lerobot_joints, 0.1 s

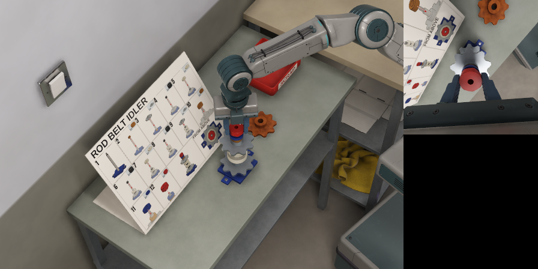R joints -33 49 45 61 -33 81 -71, 428 518 187, 0 0 -100, -60 -80 0, 38. Torso joints 456. Camera -399 1219 1621, 49 -35 -80, -64 -76 -6
{"j1.pos": -33.4, "j2.pos": 49.1, "j3.pos": 44.6, "j4.pos": 61.4, "j5.pos": -32.8, "j6.pos": 81.0, "j7.pos": -71.1, "grip.pos": 35, "t1.pos": 455.8}

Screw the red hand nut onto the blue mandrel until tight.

{"j1.pos": -35.5, "j2.pos": 46.8, "j3.pos": 38.7, "j4.pos": 62.4, "j5.pos": -28.0, "j6.pos": 78.9, "j7.pos": -44.3, "grip.pos": 22, "t1.pos": 455.8}
